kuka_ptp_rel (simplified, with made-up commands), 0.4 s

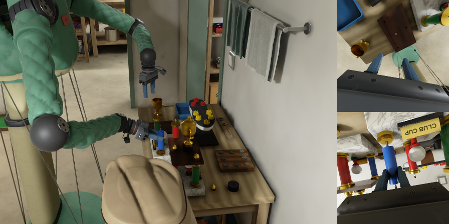R joints 28 61 -85 123 -37 -62 -79, 568 -254 135, 90 8 -42, -9 100 -1, 27. L joints 55 40 -86 125 57 -90 49, 518 65 212, 0 0 -100, -57 -82 0, 55. Torso joints 946. Base. Camera 549 -1619 980, 4 88 -46, 100 -4 0

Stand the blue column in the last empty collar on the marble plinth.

R: PTP_REL {A1 -0.72, A2 -0.89, A3 -0.12, A4 -1.80, A5 -0.98, A6 0.50, A7 0.72}
R: GRIP(0.0)
